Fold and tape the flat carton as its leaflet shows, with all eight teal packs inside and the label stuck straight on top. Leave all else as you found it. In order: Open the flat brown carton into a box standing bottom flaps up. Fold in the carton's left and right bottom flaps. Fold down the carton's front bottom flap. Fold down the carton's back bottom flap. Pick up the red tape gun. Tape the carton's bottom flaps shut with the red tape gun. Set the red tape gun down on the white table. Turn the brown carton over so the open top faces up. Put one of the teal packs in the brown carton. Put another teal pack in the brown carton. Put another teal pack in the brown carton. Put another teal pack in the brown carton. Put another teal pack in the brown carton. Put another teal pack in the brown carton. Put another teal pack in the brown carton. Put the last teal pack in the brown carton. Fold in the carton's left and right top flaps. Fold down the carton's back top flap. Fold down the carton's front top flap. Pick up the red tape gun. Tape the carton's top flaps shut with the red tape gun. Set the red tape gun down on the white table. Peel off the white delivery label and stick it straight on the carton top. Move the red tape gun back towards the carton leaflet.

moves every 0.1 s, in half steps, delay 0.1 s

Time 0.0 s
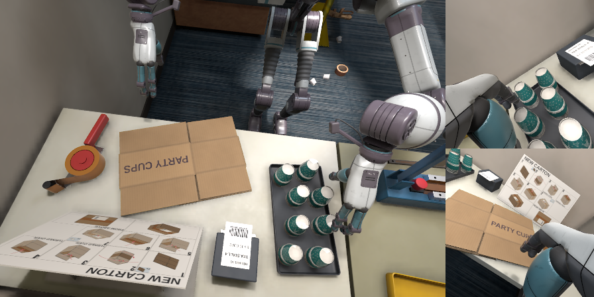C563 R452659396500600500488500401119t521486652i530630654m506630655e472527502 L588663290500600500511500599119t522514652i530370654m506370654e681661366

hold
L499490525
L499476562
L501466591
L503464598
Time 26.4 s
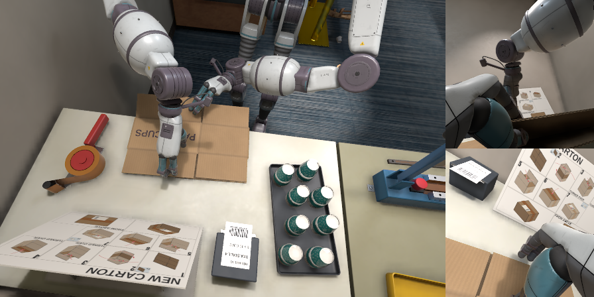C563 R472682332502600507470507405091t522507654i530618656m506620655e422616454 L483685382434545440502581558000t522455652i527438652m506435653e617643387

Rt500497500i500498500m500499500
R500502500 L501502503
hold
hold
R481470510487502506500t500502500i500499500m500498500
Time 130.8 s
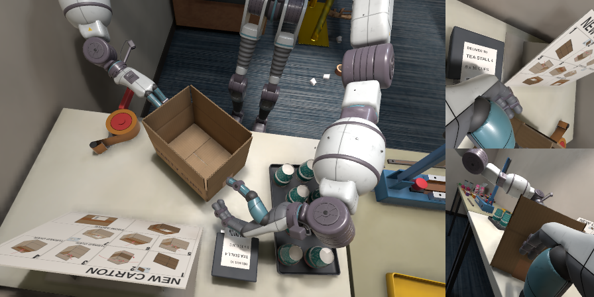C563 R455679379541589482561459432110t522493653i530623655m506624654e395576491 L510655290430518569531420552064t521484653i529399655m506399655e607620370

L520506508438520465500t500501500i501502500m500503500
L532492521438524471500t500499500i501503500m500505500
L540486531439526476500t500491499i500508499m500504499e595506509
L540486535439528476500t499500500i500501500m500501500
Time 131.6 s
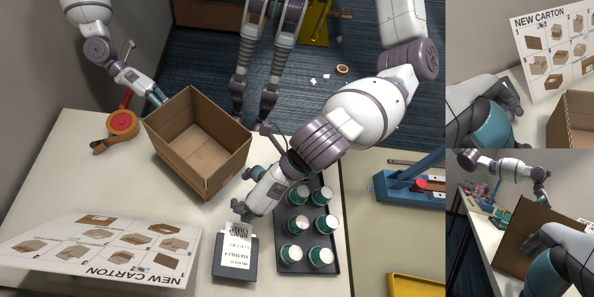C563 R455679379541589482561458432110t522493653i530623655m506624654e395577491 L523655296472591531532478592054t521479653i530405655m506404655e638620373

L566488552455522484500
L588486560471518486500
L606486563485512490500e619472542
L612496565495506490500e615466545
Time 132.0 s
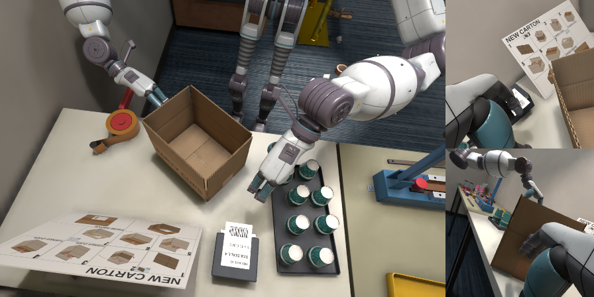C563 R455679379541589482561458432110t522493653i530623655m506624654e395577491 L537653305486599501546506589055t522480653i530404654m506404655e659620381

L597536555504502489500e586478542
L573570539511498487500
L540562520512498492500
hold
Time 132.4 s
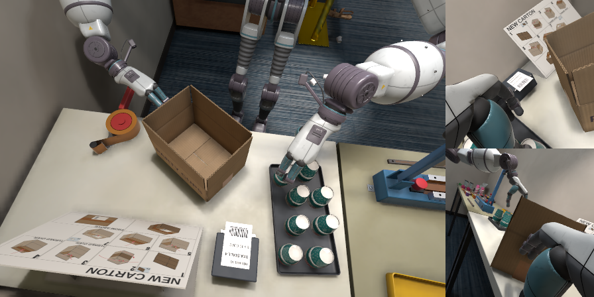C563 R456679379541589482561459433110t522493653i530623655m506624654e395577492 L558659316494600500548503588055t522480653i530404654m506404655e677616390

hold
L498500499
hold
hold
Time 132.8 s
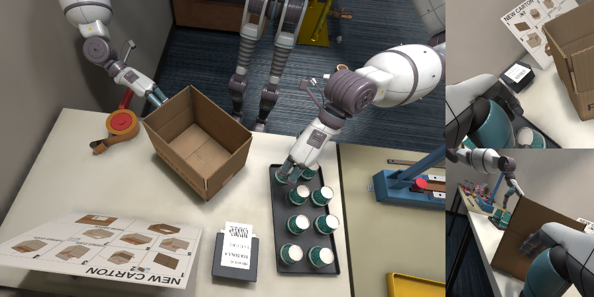C563 R455679379541589482561459432110t522493653i530623655m506624654e395577491 L559662317495600503548500588055t522480653i530404654m506404655e678616390

L503526499
L503552499t500498500i500501500m500502500
L502564501t500495500i500505500m500505500
L500550500t500492500i500508500m500508500
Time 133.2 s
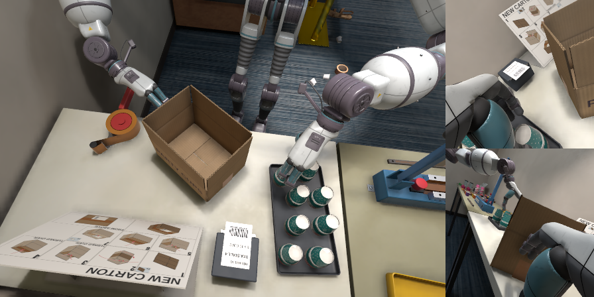C563 R455679379541589482561459432110t522493653i530623655m506624654e395577491 L559668317495600503548500588055t522479653i530404654m506405655e678618391

L500530500t500490500i500510500m500510500
L499516502t500499500i500501500m500501500
L500506500t500498500i500501500m500500499
Lt500494499i500502499m500501499
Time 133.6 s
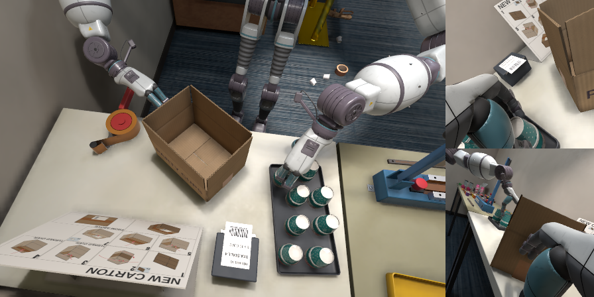C563 R455679379541589482561459432110t522493653i530623655m506624654e395576491 L559674317495600503548500588040t522473653i530412655m506412655e677621393

L500500500t500492499i500504499
L500486500t500491499i500505499m500504500
L500442500i500505499
L499394497i500506499m500505499e505458476
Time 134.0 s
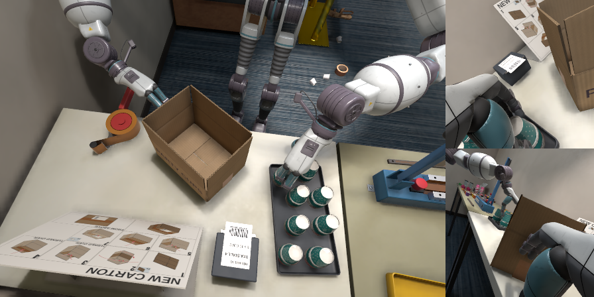C563 R455679379541589482561459432110t522493653i530623655m506624654e395577491 L560675317495600503548500588039t522472653i530412654m506411654e677621393

L498368499t500492498e505448470
L499368502m500505499e501450470
L494372504503504499500e493454469
L486370503503506499500e483456466
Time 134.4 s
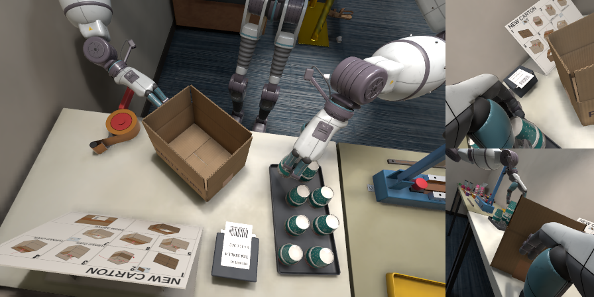C563 R455679379541589482561459432110t522493653i530623655m506624654e395577491 L559651317495600503548500588038t522471653i530413654m506412654e678612388

L465380512503508499500e467464459
L440394522500510500500e449474454
L414416533500510500500
L397440539500510500500
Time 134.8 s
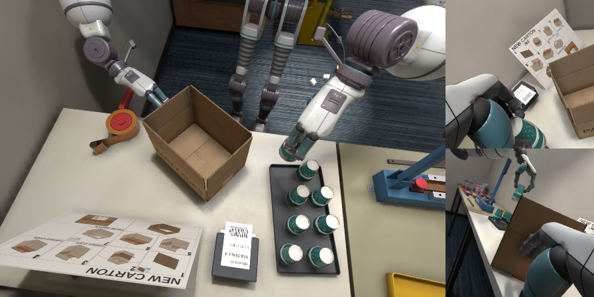C563 R455679379541589482561459432110t522493653i530623655m506624654e395577491 L553626320495600503552500585037t522471653i530414654m506413655e672604380

L384470545501510498500
L379488545500510500500
L379498547500510500500e398510464
L380500548500508500500e396506470
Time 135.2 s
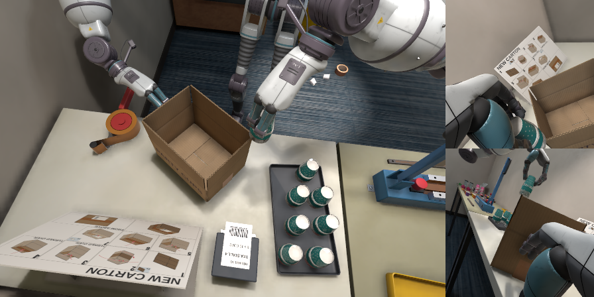C563 R455679379541589482561459432110t522493653i530623655m506624654e395576491 L530618328496600504558499581037t522471653i530414654m506413655e652605370

L380500550500508500500e394506476
L378502549499510502500e391506481
L378504549499510502500
L379502547500508500500
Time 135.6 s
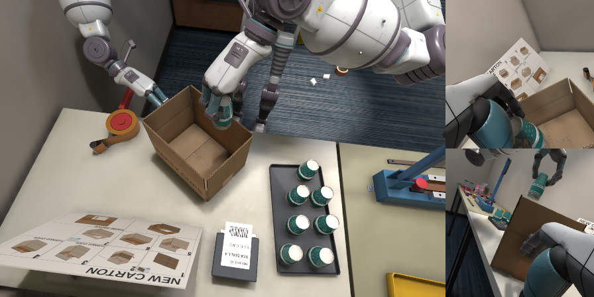C563 R455679379541589482561459432110t522493653i530623655m506624654e395576491 L504618338496600504563499577037t522471653i530414654m506413655e630606365

L380500548500506500500
L388502544499506502500
L428502530e437496501
hold
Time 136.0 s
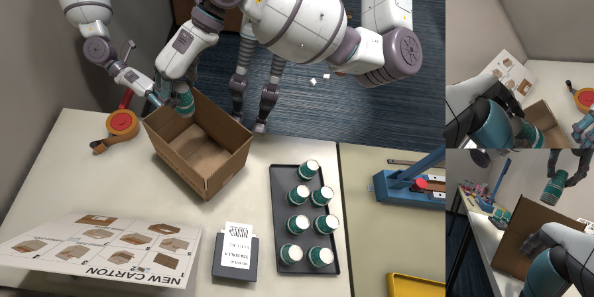C563 R455679379541589482561459432110t522493653i530623655m506624654e395576491 L480618348497600505567498574037t522471653i530414654m506413655e606607364

L503498499
hold
hold
hold
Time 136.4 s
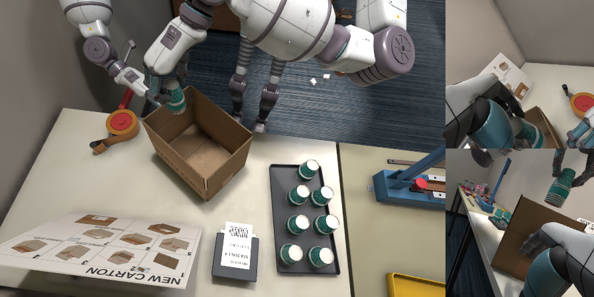C563 R456679379541589482561459432110t522493653i530623655m506624654e395577491 L476618349496600504568499574037t522471653i530414654m506413655e604606364

L496500500
R500500500
hold
hold
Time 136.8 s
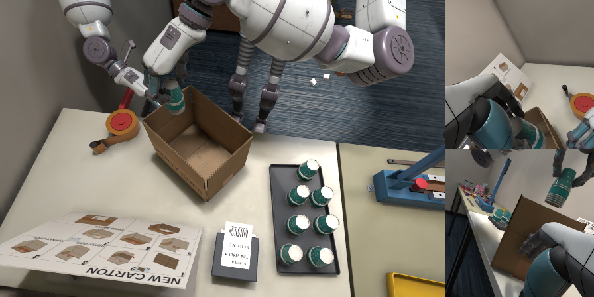C563 R455679379541589482561459432110t522493653i530623655m506624654e395576491 L476618350496600504568499574037t522471653i530414654m506413655e604606364

L500500500
hold
L497530503
L491582505
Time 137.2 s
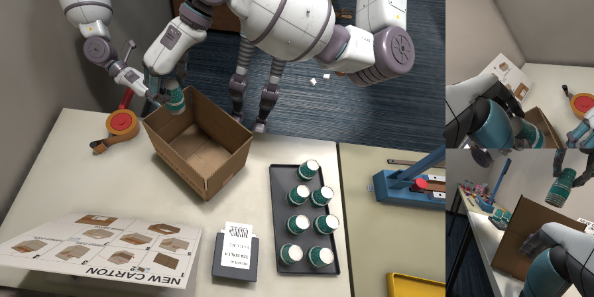C563 R455679379541589482561459432110t522493653i530623655m506624654e395576491 L476618349496600504568499574037t522471653i530414654m506413655e604606364

L491626507
L489636506e512564529
L491634505e514556529
L494634504e515556532
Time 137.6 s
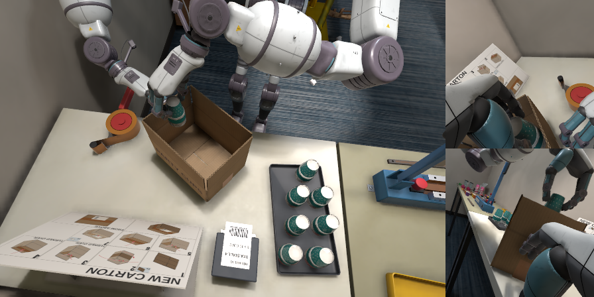C563 R455679379541589482561459432110t522493653i530623655m506624654e395577491 L474640351496600505568499574037t522471653i530414654m506413655e605617369

L499624502e513554533
L501610503500498500500e511546528
L502586501
L500564500
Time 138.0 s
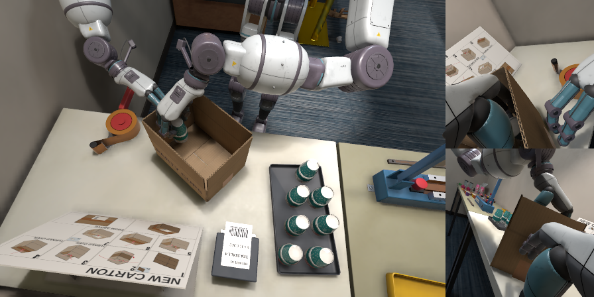C563 R455679379541589482561459432110t522493653i530623655m506624654e395577491 L473665351497600505567499574037t522471653i530414654m506413655e608628375

L500538500t500496500i500502500m500502500
L500518500t500499500i500501500m500501500
L500504500t500501500i500499500m500499500
hold
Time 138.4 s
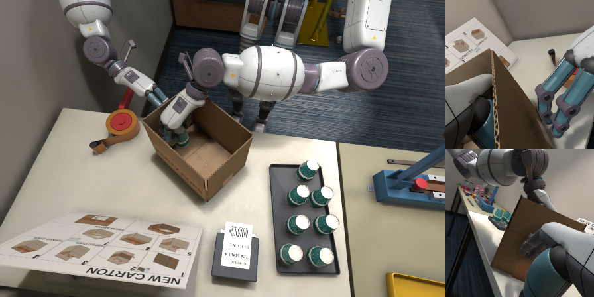C563 R455679379541589482561459432110t522493653i530623655m506624654e395576491 L473674351496600505567499574038t522472653i530414654m506413655e608632377

L501500498t500501500i500498500m500498500
L501494498m500498500
L501464498t500503500i500497500m500496500
L500414500m500498500e496464477
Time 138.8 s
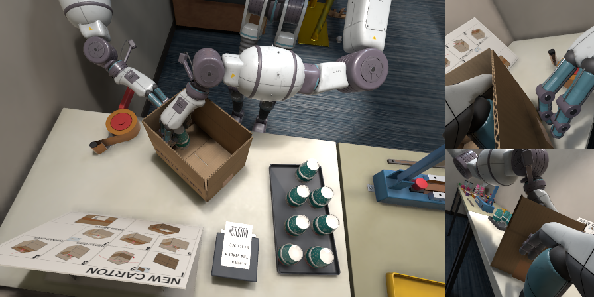C563 R455679379541589482561459432110t522493653i530623655m506624654e395577491 L473674351496600505567499574042t522474653i530412654m506411655e608632377

L503374497t500502500m500498500e494446466
L509366495i500499500e495442464
L516372491i500499500e500444468
L524372483e504440467
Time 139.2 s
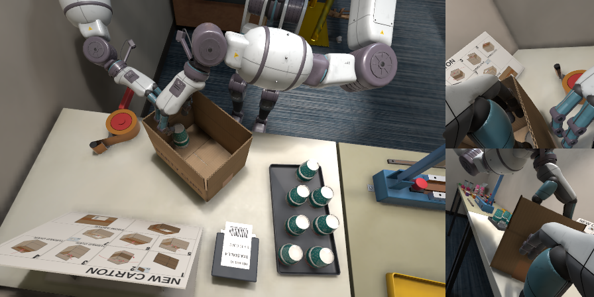C563 R455679379541589482561459432110t522493653i530623655m506624654e395577491 L474653351496600504567500574047t522476653i530409654m506408655e608623372

L546394471500496500500t500503500i500496500m500497499
L579438458501488498500t500504500
L600472447501476498500m500497500
L604490442501464498500e571492500
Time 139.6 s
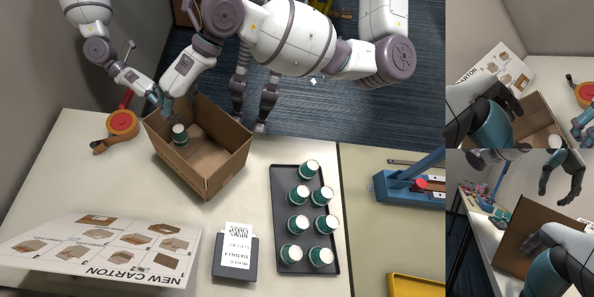C563 R455679379541589482561459432110t522493653i530623655m506624654e395577491 L484632345496600504564500577052t522478653i530406654m506406654e613614367

L602502443501456496500e563496503
L599504444501452496500e556498505
L598504446501452496500e554498506
L598504446501452496500e549496506
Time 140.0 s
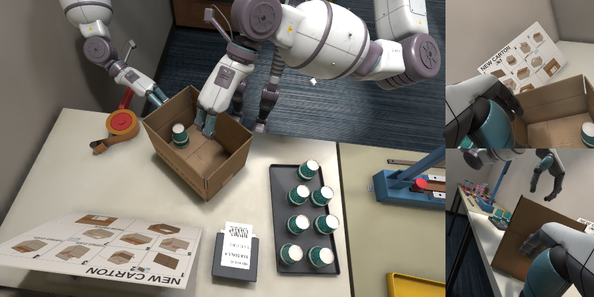C563 R455679379541589482561459432110t522493653i530623655m506624654e395577491 L505631333496600504540498592055t522480653i530405654m506404655e628613367

L599504444501454496500e546496507
L601506445500454496500e544496509
L601506445500452496500e542496508
L599504444501452496500e536494508
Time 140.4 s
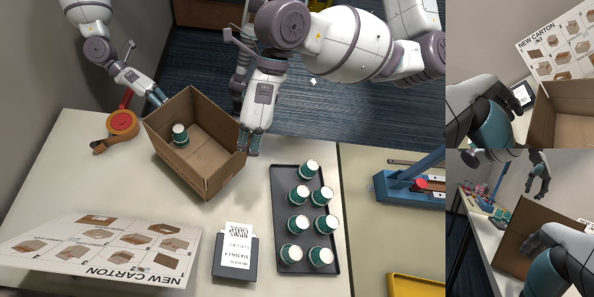C563 R455679379541589482561459432110t522493653i530623655m506624654e395577491 L526631322496600503507497600055t522480653i530405654m506404655e638612369

L599506444501452496500e534494507
L599508444500452496500e531494508
L598518446500454496500e529500509
L594530447500454496500e524504509
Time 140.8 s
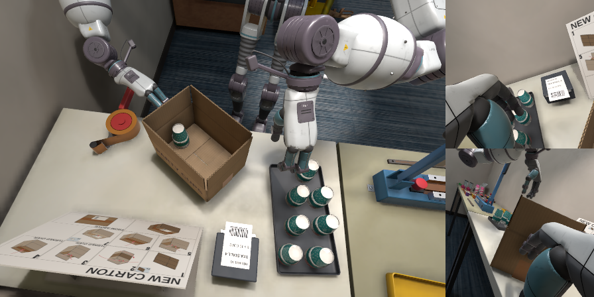C563 R455679379541589482561459432110t522493653i530623655m506624654e395577491 L547632311496600503473496596055t522480653i530405654m506404655e646611371

L585558454501460496500e524514516
L571586461501474496500e527524524
L552610471499488497500e528532528
L529626486e521540530
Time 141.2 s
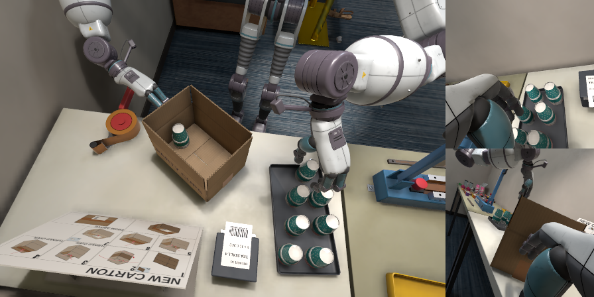C563 R455679379541589482561459432110t522493653i530623655m506624654e395576491 L564643301497600503448496586055t522480653i530405654m506404655e652614374

L511604494
L503554499
hold
L499500504500500500500
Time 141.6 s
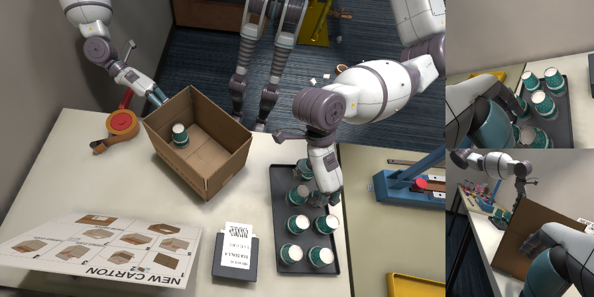C563 R455679379541589482561459432110t522493653i530623655m506624654e395576491 L569662299498600503447497585055t522480653i530405654m506404655e655620379

L499502502
L500516500
L500542500
L499560502t500496500i500503500m500504500
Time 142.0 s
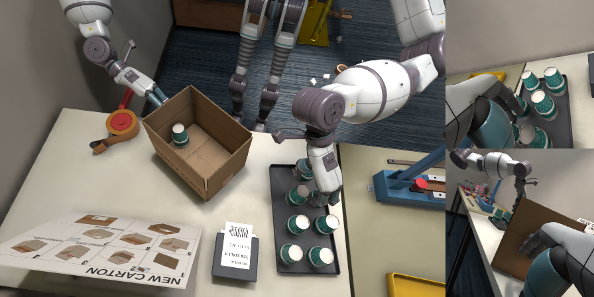C563 R455679379541589482561459432110t522493653i530623655m506624654e395576491 L569663299498600503447497585055t522480653i530405654m506404655e655621379

L500558500t500492500i500506500m500507500
L500540500t500489500i500509500m500510500
L500522500t500498500i500503500m500501500e501502503
L500508500t500498500i499501500m500500499
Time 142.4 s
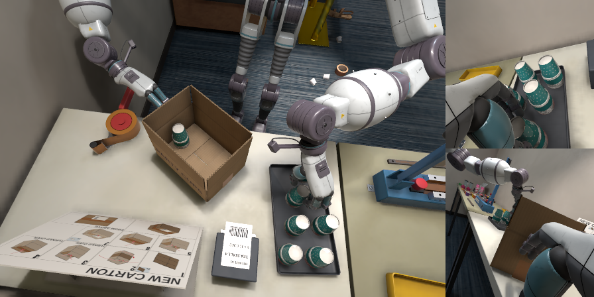C563 R455679379541589482561459432110t522493653i530623655m506624654e395577491 L569674299498600503447496585042t522473653i530410654m506411655e654625382

Lt500494499i499503499m500501499
Lt501492498i500504499
L501496498t501492499
L501464498i500505500m500503500
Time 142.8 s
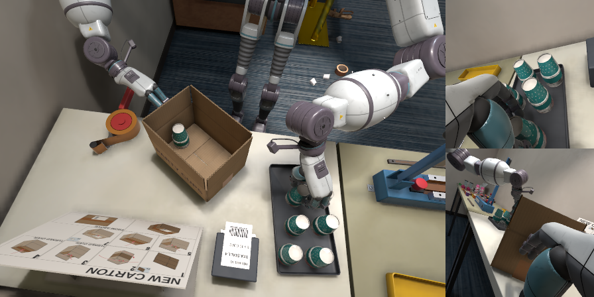C563 R455679379541589482561459432110t522493653i530623655m506624654e395577491 L569675300498600503447497585040t522472653i530411654m506411654e654625382

L499410497t500493499
L498368499t500493499i500506499m500504499e502454473
L499358502t500492499i500507499m500505499e498446467
L492360503501496498500e488448465
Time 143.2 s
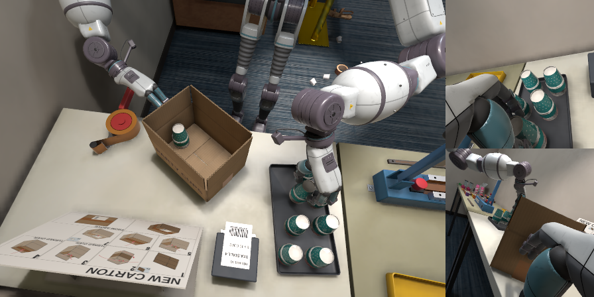C563 R455679379541589482561458433110t522493653i530623655m506624654e395576491 L569660299498600502447497585039t522471653i530412655m506412654e655620379

L481360505503494499500e470452462
L466376510502494501500e457454462
L450406517502494501500e464430456
L442430522501494498500e474398451
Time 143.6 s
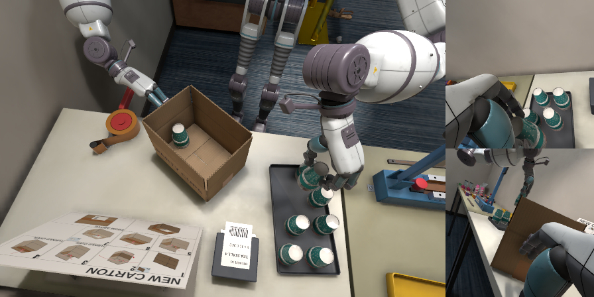C563 R455679379541589482561459432110t522493653i530623655m506624654e395576491 L565632301497600502444497583038t522472653i530413655m506413654e650610372

L430440526501494498500e468376449
L406452538501492498500e442374450
L383470547502492501500e415390454
L369486550502492501500e396412464
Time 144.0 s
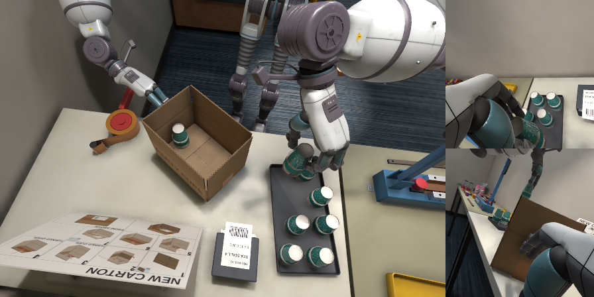C563 R456679379541589482561459432110t522493653i530623655m506624654e395576491 L550619306498600502440497580038t522471653i530413655m506413654e642587361

L366494551502492501500e384430474
L368498551500492500500e376444482
L370500552500492500500e373442489
L370502552502492501500e370424498
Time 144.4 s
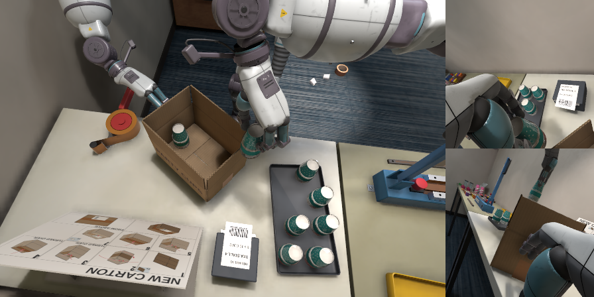C563 R455679379541589482561459432110t522493653i530623655m506624654e395576491 L523617317498600502436497576038t522471653i530413655m506413654e619571355

L368498551502492501500e367402510
L368498551500492500500e362396523
L368502551500492500500e357402536
L369500550499494502500e360432544
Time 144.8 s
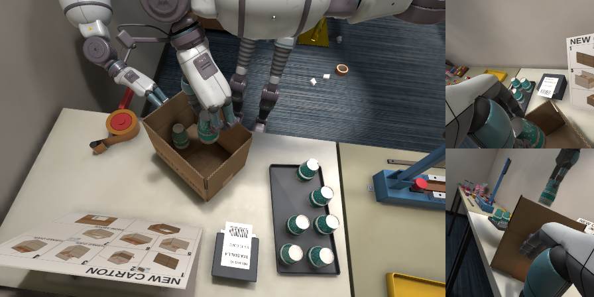C563 R455679379541589482561459432110t522493653i530623655m506624654e395576491 L495618328498600502431497572038t522471653i530413655m506413654e590553357

L394498540499496502500e392472539
L444500521
L490500505
hold
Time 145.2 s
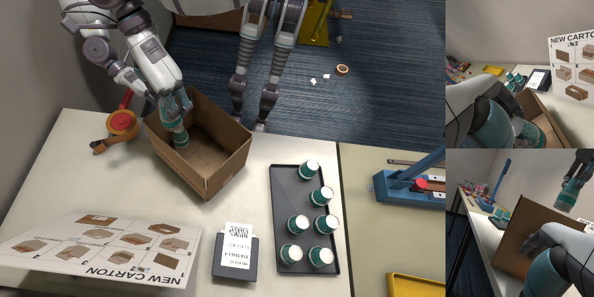C563 R455679379541589482561458432110t522493653i530623655m506624654e395576491 L474618336498600502428497570037t522471653i530413655m506414654e567545365

hold
L500500500
hold
L495500502
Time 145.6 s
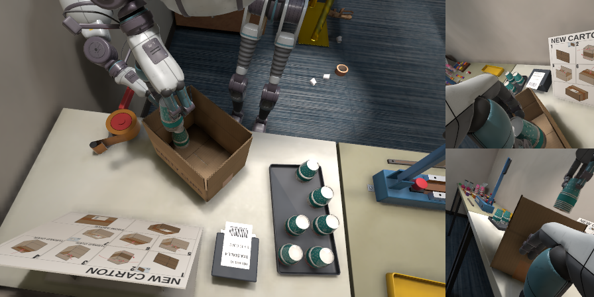C563 R456679379541589482561459432110t522493653i530623655m506624654e395576491 L475618335497600502429497570037t522471653i530413655m506414654e568545364

hold
hold
hold
hold
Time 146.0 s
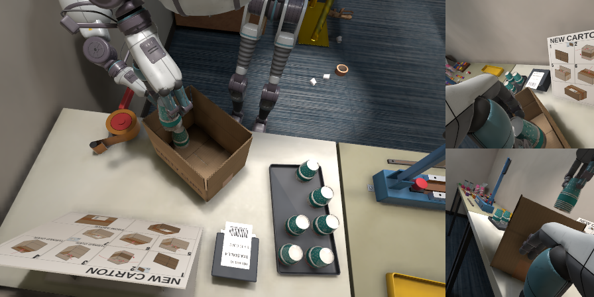C563 R455679379541589482561459432110t522493653i530623655m506624654e395576491 L474618336498600502429497570037t522471653i530413655m506414654e568545364

L493556497
L487610495e480560503
L485644494e473580504
L484636492e476574508
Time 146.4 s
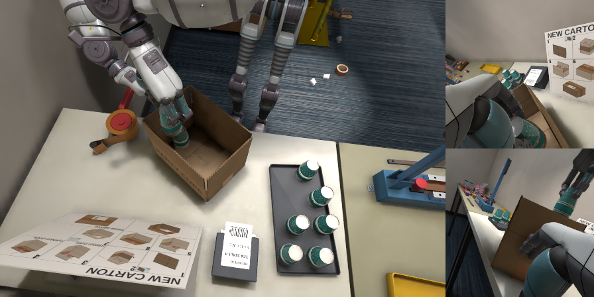C563 R456679379541589482561459432110t522493653i530623655m506624654e395577491 L473629336498600503429497570037t522471653i530413655m506414654e566552365

L491636496499502502500
L498632499e490600509
L499616502e500610511
L499602502e505614515
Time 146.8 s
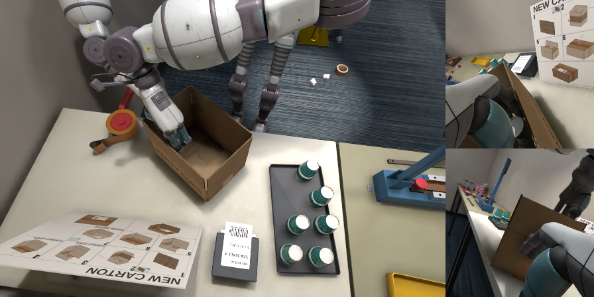C563 R455679379541589482561459432110t522493653i530623655m506624654e395576491 L471657334498600503429496571037t522471653i530413655m506414654e561569366

L500578500e508598514
L500554500t500493499i500503499m500502500e508572512
L502528501t500498500i500501500m500501500e505538509
L501512503t500501500i500499500m500499500e503516503
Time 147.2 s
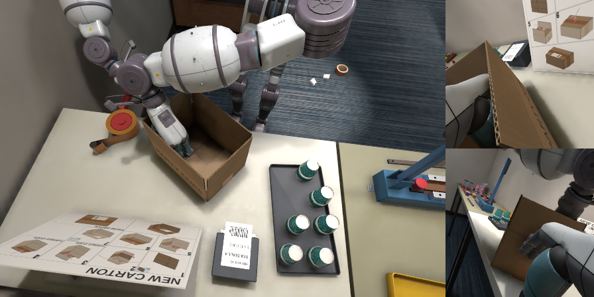C563 R455679379541589482561459432110t522493653i530623655m506624654e395576491 L471673334497600503429496571038t522471653i530413655m506413654e562589369

hold
Lt500501500i500499500m500499500
Lt500501500i500499500m500499500
Lt500503500i500497500m500497500
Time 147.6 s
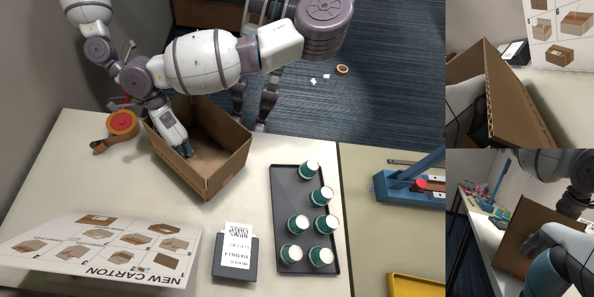C563 R455679379541589482561459432110t522493653i530623655m506624654e395577491 L471675334497600502429496571041t521474653i530411655m506412654e562591370

Lt500504500i500496500m500495500
L500500500
Lt500501500m500498500
hold
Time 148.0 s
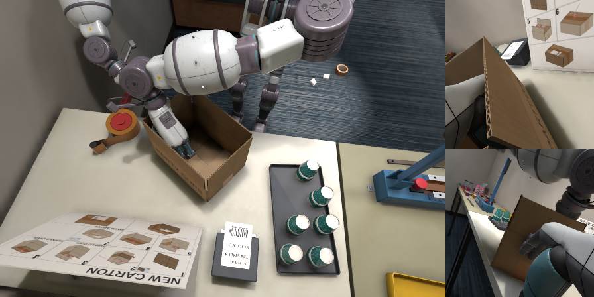C563 R455679379541589482561459432110t522493653i530623655m506624654e395577491 L471675334497600502429496571049t521477653i530408655m506408654e562591369

hold
L500498500
L500494500
L500482500
L500440500
L503394499e514442480
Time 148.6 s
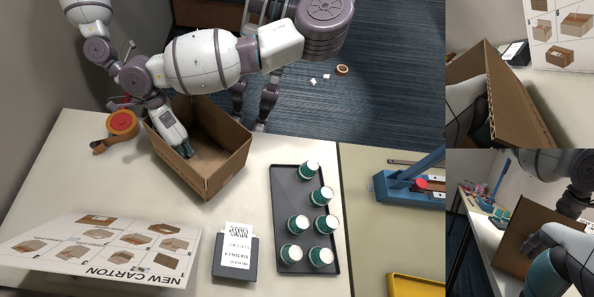C563 R455679379541589482561459432110t522493653i530623655m506624654e395577491 L471673334497600502429497571049t521477653i530407655m506407655e563590369

L508368501e522426476
L517368505e527422476
L526372506e528392477
L540380501t500501500i500499500m500499500e537374476
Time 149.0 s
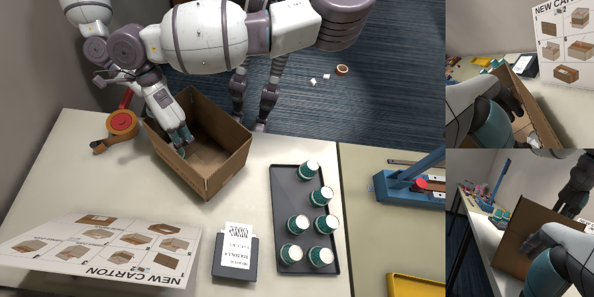C563 R455679379541589482561459432110t522493653i530623655m506624654e395577491 L472649335497600502429497571049t521477653i530407655m506407655e567577365

L573412494t500503500i500497500m500497500e568392475
L608458487e600422470
L631486478504500500500e616438472
L636498476507498498500e619442480
